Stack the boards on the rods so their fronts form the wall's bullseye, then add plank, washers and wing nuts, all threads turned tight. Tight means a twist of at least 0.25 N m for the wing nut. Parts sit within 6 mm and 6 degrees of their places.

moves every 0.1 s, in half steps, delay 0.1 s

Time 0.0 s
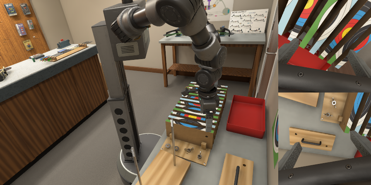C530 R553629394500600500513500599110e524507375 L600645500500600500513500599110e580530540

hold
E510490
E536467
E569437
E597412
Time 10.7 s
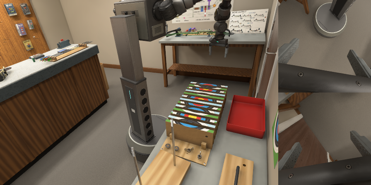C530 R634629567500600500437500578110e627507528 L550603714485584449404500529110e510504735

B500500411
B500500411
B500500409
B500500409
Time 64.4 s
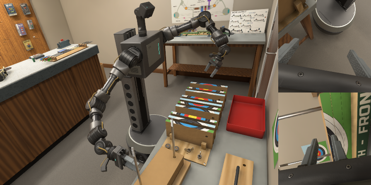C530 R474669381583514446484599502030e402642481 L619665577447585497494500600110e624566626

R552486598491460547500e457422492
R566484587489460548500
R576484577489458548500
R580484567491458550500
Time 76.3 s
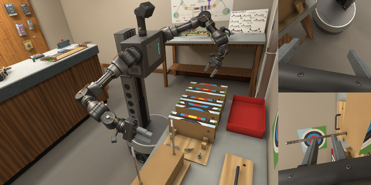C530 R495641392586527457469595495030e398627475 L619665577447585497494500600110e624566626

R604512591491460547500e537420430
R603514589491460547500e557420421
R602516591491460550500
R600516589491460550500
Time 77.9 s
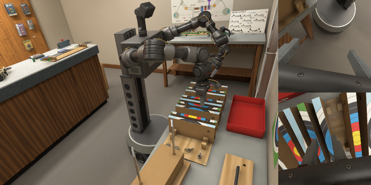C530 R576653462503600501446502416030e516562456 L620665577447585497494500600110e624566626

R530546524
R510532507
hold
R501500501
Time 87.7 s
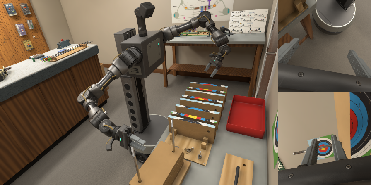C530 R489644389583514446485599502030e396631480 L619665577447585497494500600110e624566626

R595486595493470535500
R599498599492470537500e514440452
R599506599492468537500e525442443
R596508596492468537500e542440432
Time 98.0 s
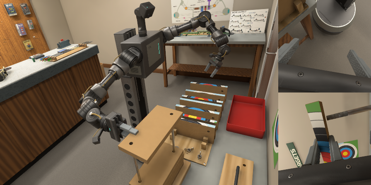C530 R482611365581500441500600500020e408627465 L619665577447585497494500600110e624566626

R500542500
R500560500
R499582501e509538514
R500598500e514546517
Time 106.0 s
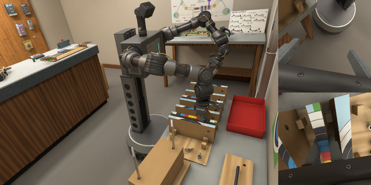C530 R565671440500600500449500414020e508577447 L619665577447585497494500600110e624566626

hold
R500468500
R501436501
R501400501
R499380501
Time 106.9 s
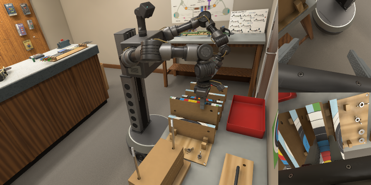C530 R565637440502600502448503415020e503555452 L620665577447585497494500600110e624566626

R473422516542524471500e399500463
R459436510543532467500
R439446502542538466500
R426444492539540463500
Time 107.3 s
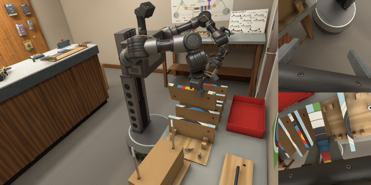C530 R559622443525593526438536430020e478559444 L620665577447585497494500600110e624566626

R412446479535540461500
R403448462532540459500
R395456448531542457500
R396464438528542454500
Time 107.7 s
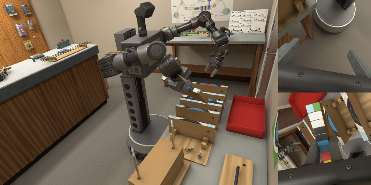C530 R544612439553578534436563456020e451571441 L620665577447585497494500600110e624566626

R400470431523540453500
R410476423519540452500
R420482413515540450500
R427486406512542450500e422596555
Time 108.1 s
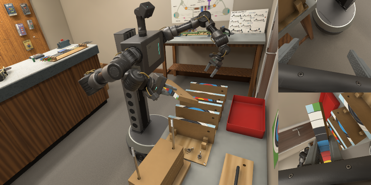C530 R524606425583550526452587485020e422593448 L619665577447585497494500600110e624566626

R431486399508542449500e441592552
R434486396504542450500e458586546
R429488389501544456500e471574541
R424490384498546465500e483560531
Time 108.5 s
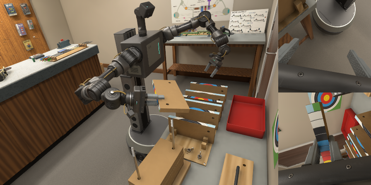C530 R508603402599513498487599500020e408614460 L619665577447585497494500600110e624566626

R419494379495548479500e492538520
R418500381497550492500e494518511
R422506385499552499500e497512509
R431516399500552500500
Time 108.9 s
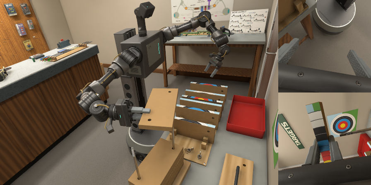C530 R491603378594500465500600500020e406620463 L619665577447585497494500600110e624566626

R451524427500542500500
R470530457500530500500
R486520480500516500500
hold
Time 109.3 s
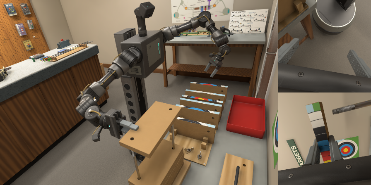C530 R482608365581500441500600500020e406623465 L619665577447585497494500600110e624566626

hold
hold
hold
R500508500
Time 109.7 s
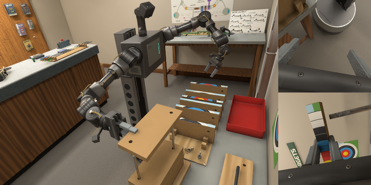C530 R482608365581500441500600500020e406623465 L619665577447585497494500600110e624566626

R500518500
R500526500
R501534501
R501552501
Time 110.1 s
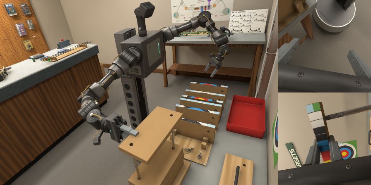C530 R482612365581500441500600500020e406624465 L619665577447585497494500600110e624566626

R501574501e507538513
R500598500e513548515
R497616500
R499616501504500504500
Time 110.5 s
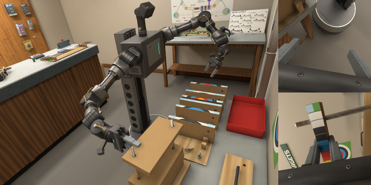C530 R482632365581500441500600500020e408633468 L619665577447585497494500600110e624566626

R500604503507500507500
R501578501506500508500
R500554503503500506510
R500526500
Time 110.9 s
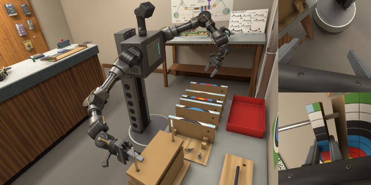C530 R482649365581506441495600503020e410636469 L619665577447585497494500600110e624566626

hold
hold
R500498503
hold
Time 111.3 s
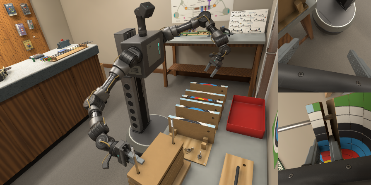C530 R482650365581507441495600504024e410637469 L619665577447585497494500600110e624566626

hold
hold
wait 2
R472496520
R451492542
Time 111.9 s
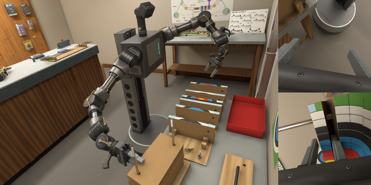C530 R482650365580506441495600504030e409637470 L619665577447585497494500600110e624566626

R463478561501500501500e453508557
R504462571500498503500e462508550
R549456579497490511500e469492532
R579460582496482521500e476470507
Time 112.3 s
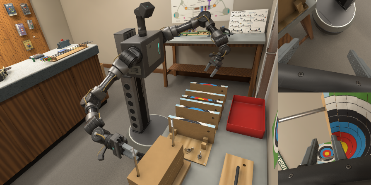C530 R476646376580508441494600504030e402638478 L619665577447585497494500600110e624566626

R594472586493474530500e484454485
R599486591492468537500e491440469
R597498592491466541500e501434456
R599504591491466541500e513432446
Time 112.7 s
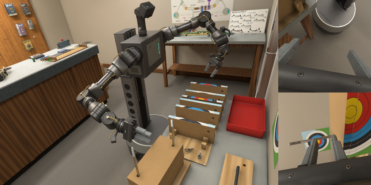C530 R496641395586525456471596496030e398626475 L619665577447585497494500600110e624566626

R599510591492466543500e527432437
R599512591493464541500e542426429
R599512591492464543500e561422420
R596516591492464543500
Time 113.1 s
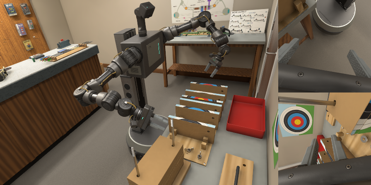C530 R514642411585545472450585483030e403616465 L619665577447585497494500600110e624566626

R594512589491466541500
R593514591492466543500
R595512592492466543500
R593512588492466543500
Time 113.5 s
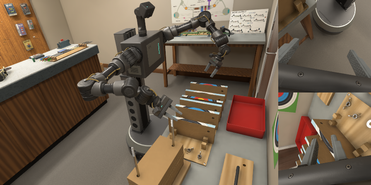C530 R533645429573567488434566465030e421597448 L619665577447585497494500600110e624566626

R590512588492466543500
R592510589492466543500
R590508588491466541500
R590508588491466541500
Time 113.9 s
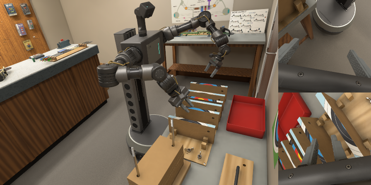C530 R554648449549587499428540443030e466573439 L619665577447585497494500600110e624566626

R590508585492466543500
R590508585492466543500e697442567
R589506584492466540500
R589508584492468540500
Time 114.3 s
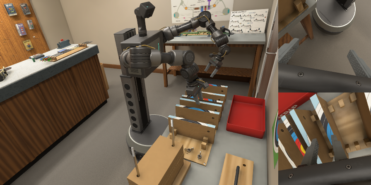C530 R570650463525597503435519427030e496564446 L619665577447585497494500600110e624566626

R584518580493474533500
R574532570495482523500
R550544546497490511500
R527546524
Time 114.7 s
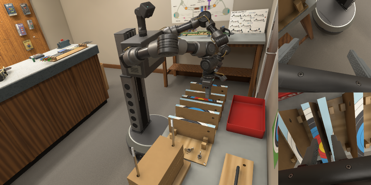C530 R587653479501600501447501415030e529562466 L620665578447585497494500600110e624566626

R510530507
R501512501
hold
hold
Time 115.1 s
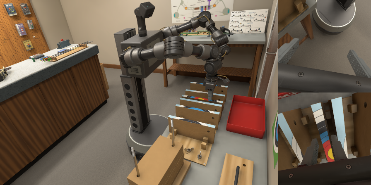C530 R590660482500600501448500414030e534567470 L619665577447585497494500600110e624566626

hold
R501528499
R500554500499498499500
R499560501
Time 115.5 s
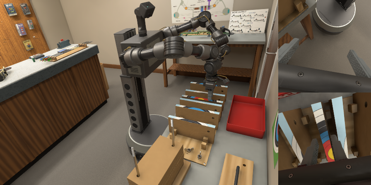C530 R591661482500600500448500414030e535568469 L619665577447585497494500600110e624566626

R500540500
R500518500
hold
R499500501
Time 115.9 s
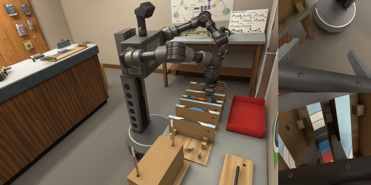C530 R591670482500600500449500414030e536574469 L620665577447585497494500600110e624566626

R500500500500500500470
hold
hold
hold
